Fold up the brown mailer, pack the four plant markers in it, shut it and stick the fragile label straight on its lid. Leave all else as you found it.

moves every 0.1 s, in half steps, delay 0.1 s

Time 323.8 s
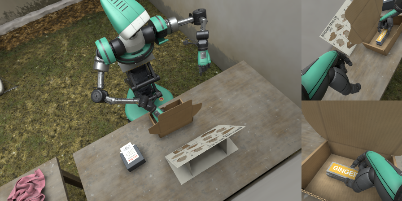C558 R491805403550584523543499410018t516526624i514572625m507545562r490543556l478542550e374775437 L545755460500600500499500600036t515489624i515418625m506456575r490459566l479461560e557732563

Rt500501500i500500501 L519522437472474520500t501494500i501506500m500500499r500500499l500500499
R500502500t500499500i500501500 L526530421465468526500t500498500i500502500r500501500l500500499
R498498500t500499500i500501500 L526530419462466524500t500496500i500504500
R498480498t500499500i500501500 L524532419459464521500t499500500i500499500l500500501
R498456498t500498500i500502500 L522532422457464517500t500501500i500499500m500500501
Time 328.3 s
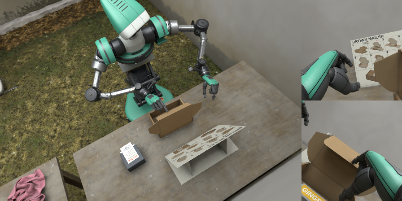C558 R483777401550564441541423452067t515488623i515595627m507543574r490540566l479539559e363773439 L555769417491571430440552561032t515486624i515421625m506456575r490460566l478461560e559745549

R455486538505504503500i500505499
R436472528507506505500i500508498
R427460512508508507500i500508498
R427462501508508509500i500506498
R453474498
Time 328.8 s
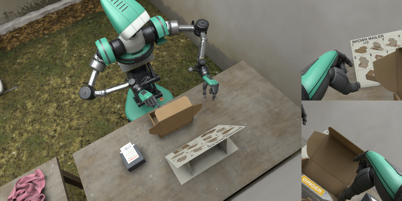C558 R468771407545568442542427446071t515488623i515603625m507543574r490540566l479539559e351767441 L555769417491571430441552561032t515486624i515421625m506456575r490460566l478461560e559745549

hold
R498498498
hold
hold
R481498457513504493500t500506502i500498501 L496498472495498497500
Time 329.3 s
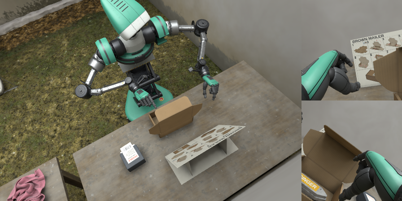C558 R466770407544569443542428445071t515488623i515604624m507543574r490540566l479539559e349765441 L555769417491571430441552561032t515486624i515421625m506456575r490460566l478461560e559745549

R462498416524510487500t500512501i500492501e464462506 L494498444491494496500
R450498390529512484500t500515501i500488501e459456509 L492500426489492494500
R450498392529512482500t500511500i500487500e467464509 L495500429489492494500
R451496394528512478500t500510500i500489500e473472510 L497498456
R451494396526512476500t500512500i500488500
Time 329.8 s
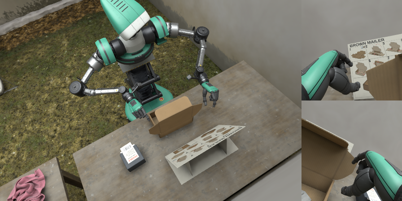C558 R454770383550574455526438426046t515505625i515588625m507543574r490540566l479539559e341756443 L553769402497566425440559554032t515486624i515421625m506456575r490460566l478461560e557751535

R453496397524512477500t500506500i500496500
R462496400520512477500t501517499i501485499m500500498r500500498l500501499
R489498412510510479500t500501500i500497500m499500501r500501500l500500501 L500500500
R521498428501510484500t500503500i500495500m499500501r500500501l500500501
R547498445494510489500t499496500i499504500r500500501
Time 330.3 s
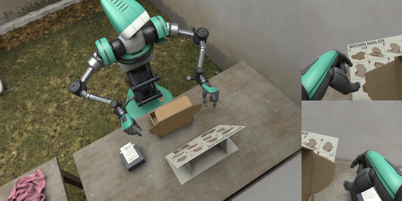C558 R449769360560569460508445417029t515516625i516577625m506543574r490541566l478539560e344758442 L553768402497565424440559554032t515486624i515421625m506456575r490460566l478461560e557752535

R554496458491508494500e564534474
R538498478491504498500
Rt500499500
hold
hold
